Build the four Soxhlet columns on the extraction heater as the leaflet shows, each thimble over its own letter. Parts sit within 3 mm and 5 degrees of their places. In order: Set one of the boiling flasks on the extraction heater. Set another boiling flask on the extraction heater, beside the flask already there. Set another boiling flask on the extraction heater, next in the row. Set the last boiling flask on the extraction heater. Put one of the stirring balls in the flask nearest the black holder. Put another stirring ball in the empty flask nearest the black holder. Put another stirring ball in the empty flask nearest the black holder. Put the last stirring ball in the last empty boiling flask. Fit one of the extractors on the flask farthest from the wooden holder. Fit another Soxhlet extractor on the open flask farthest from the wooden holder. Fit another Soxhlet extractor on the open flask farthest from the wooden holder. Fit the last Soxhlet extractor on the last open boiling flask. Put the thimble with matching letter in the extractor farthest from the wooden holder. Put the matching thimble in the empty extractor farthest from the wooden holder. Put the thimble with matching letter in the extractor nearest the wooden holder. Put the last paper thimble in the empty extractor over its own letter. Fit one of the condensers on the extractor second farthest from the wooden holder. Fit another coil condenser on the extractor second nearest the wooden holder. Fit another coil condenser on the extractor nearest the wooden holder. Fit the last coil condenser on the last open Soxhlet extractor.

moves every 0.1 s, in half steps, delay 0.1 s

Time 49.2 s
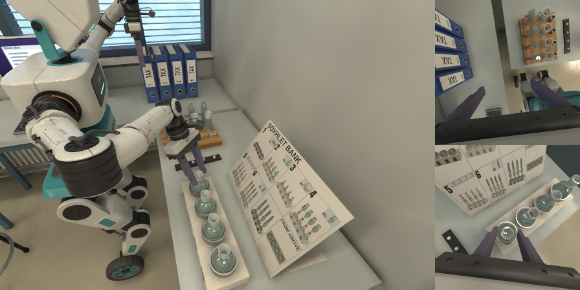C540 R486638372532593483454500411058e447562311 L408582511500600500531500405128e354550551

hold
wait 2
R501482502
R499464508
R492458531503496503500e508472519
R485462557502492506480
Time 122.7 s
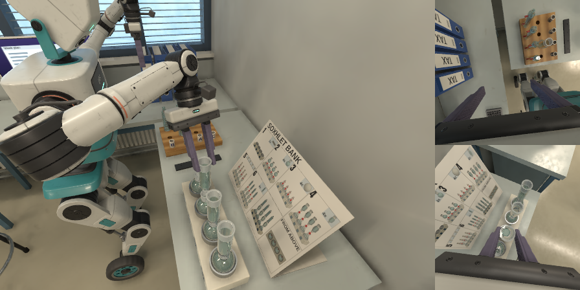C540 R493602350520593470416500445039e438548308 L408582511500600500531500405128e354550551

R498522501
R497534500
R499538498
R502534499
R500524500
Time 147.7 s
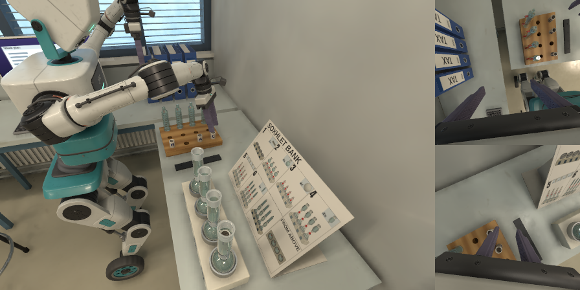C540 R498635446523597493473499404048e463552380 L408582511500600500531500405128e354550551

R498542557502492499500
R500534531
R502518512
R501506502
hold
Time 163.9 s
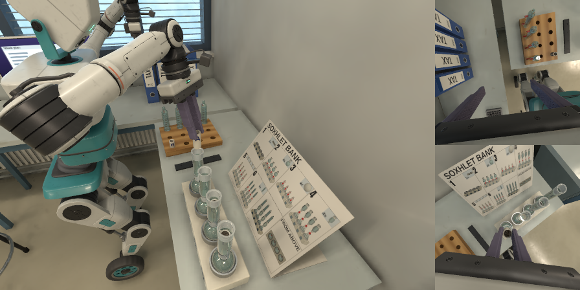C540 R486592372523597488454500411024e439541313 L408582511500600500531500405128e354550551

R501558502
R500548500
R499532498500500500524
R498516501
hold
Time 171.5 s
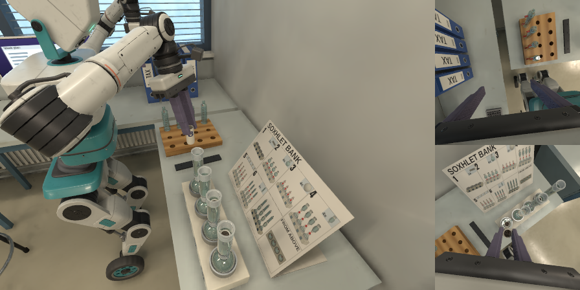C540 R482588371522597490455501411024e439541313 L408582511500600500531500405128e354550551

R547500410
R542508420
R530518443
R518522469
R508516488
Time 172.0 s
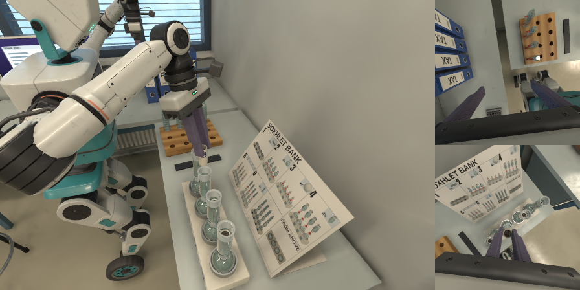C540 R492589351522597489455500411024e434550303 L408582511500600500531500405128e354550551

hold
hold
hold
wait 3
R500516500
R500534500
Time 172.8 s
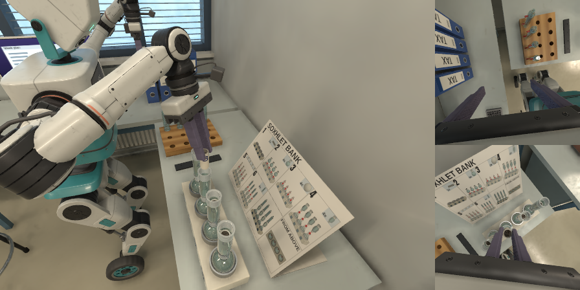C540 R493591350523597489455500411024e434551303 L408582511500600500531500405128e354550551

R500550500
R501556502
R500548500
R498534501500500500524
R498516501
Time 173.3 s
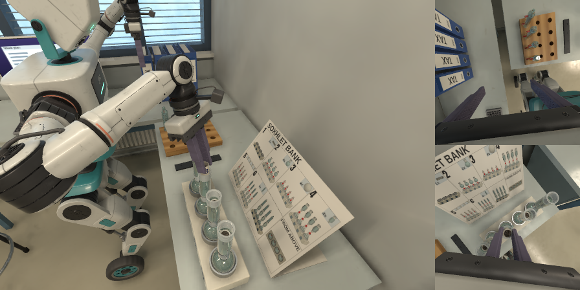C540 R493604350522597488455500411024e433557301 L408582511500600500531500405128e354550551

hold
hold
hold
hold
hold
R499488511e505484509
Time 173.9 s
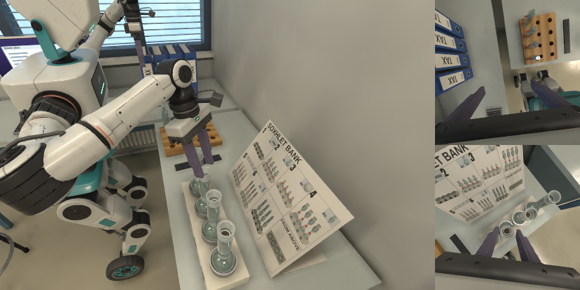C540 R493605350523597488455500411048e433557300 L408582511500600500531500405128e354550551

R495478528e509470516
R490478559500494500500
R484488587500484500500
R482496599499474498500
R482500602499466498500
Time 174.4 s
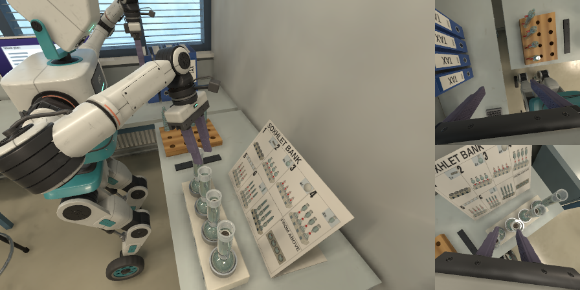C540 R491601362523597490460500409048e437550306 L408582511500600500531500405128e354550551

R480500603500462497500
R480504603500462497508e527468550
R480506603502462499500e527470553
R482508605503462497500e528476558
R483510604503462497500
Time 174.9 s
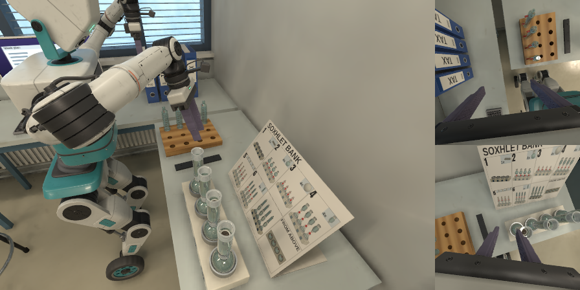C540 R486602390528596497492499400048e446541321 L408582511500600500531500405128e354550551

R482512602502462499500
R482514602502462499500
R480516603503462497500
R482516602503462497500e521496568
R482518602503462497500e520498570
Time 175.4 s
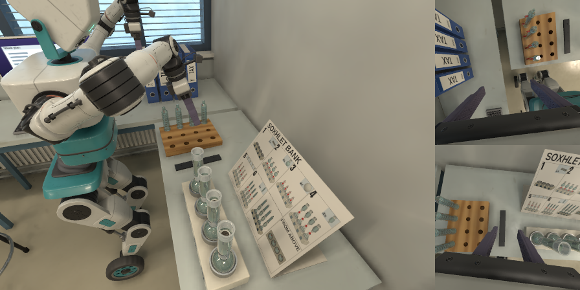C540 R481605419529595508527499404056e454538339 L408582511500600500531500405128e354550551

R482518602503462497500e518504571
R482518602503462497500e517510572
R482518602503462497500e514514572
R482516602503462497500e511516572
R480516601503462497500
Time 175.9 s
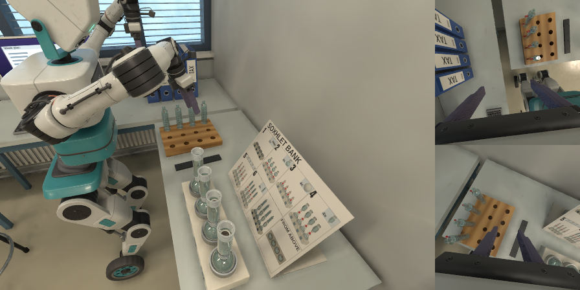C540 R476610447526595518560499420056e459539359 L408582511500600500531500405128e354550551

R480518601504462499500
R482518602506462498500
R483518601505464496500
R484520598503468497500
R484522590504472499500
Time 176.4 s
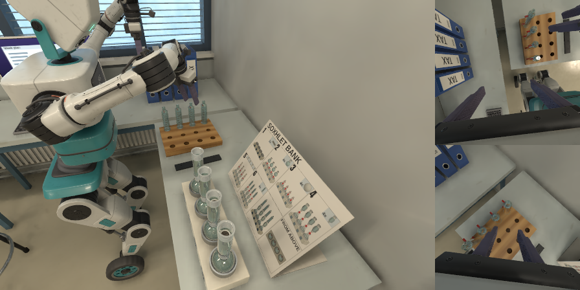C540 R471615474519594529584500445056e460546380 L408582511500600500531500405128e354550551

R489524562503482500500
R497524534502492499500
R502516514
hold
hold
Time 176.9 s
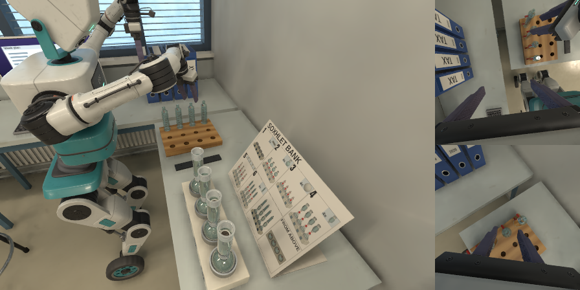C540 R468621489515594532591500458056e459553393 L408582511500600500531500405128e354550551

hold
hold
hold
hold
R500512500
R498528501
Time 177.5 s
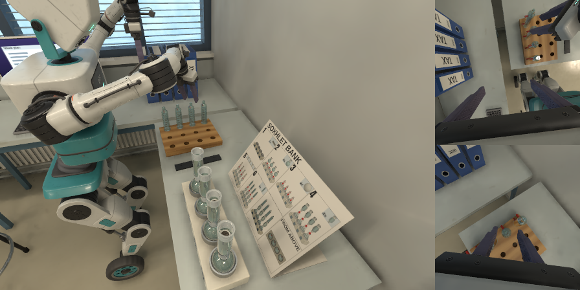C540 R468622489515593532591500458056e459553392 L408582511500600500531500405128e354550551

R498550501
R498562501
R500558500
R500548500
R500536500
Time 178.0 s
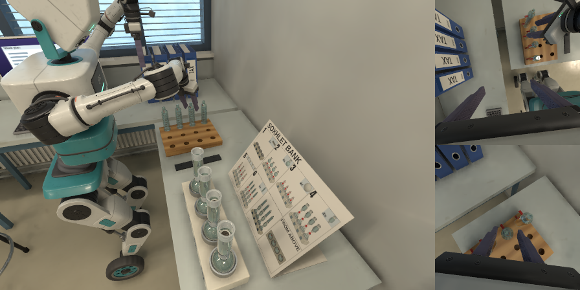C540 R468635489515593532591500458056e460559393 L408582511500600500531500405128e354550551

R499524498
R500510500
hold
R500500500
R500500500500500500460
R500500500500500500460
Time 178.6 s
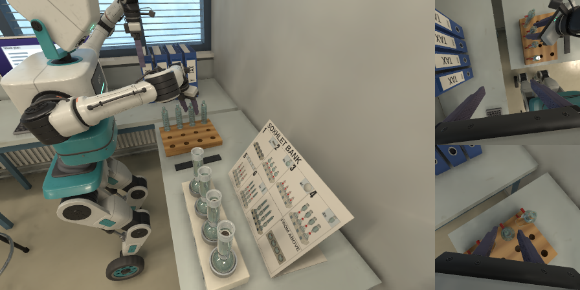C540 R468639489515593532591500458056e460562394 L408582511500600500531500405128e354550551

R500500500500500500460
R500500500500500500460
R500500500500500500490
R500500500500500500490
R500500500500500500490
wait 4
R500484500e497486500
R500464497e498478494
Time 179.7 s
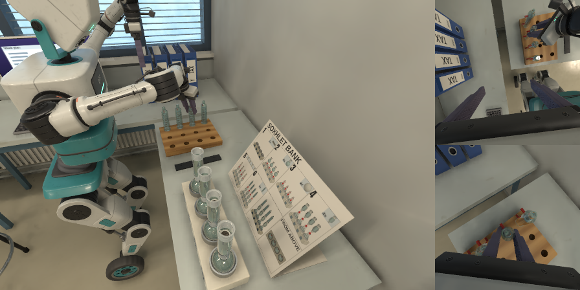C540 R468639489515593532591500458032e460560394 L408582511500600500531500405128e354550551

R502446490500502500500e498468486
R505436475500506500500
R511430448500512500500
R516434423500520500500
R520440409500528500500
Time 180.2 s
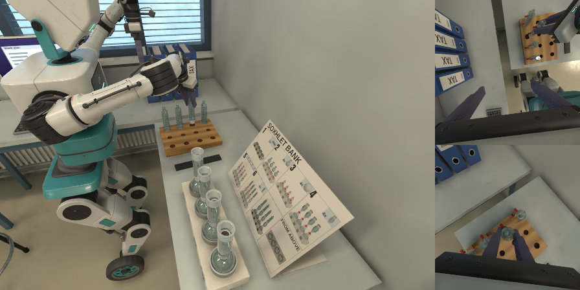C540 R469625483517593532589500454032e461552387 L408582511500600500531500405128e354550551

R521444404498530501500
R521446404498532501500
R522448402498532501500
R522450400498532501500
R522450400498532501500e481468422
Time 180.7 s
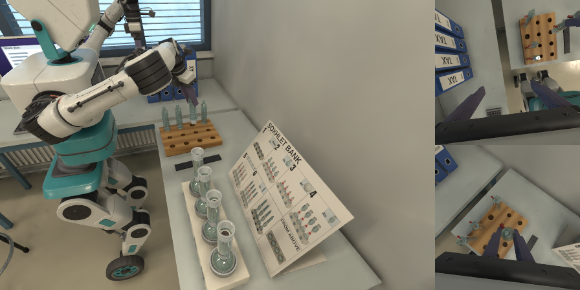C540 R474610458525593527573500431032e460541365 L408582511500600500531500405128e354550551

R521448401498532501500
R521448401497532500500
R521448401497532500500
R521448401498532501500
R522450400500532500500
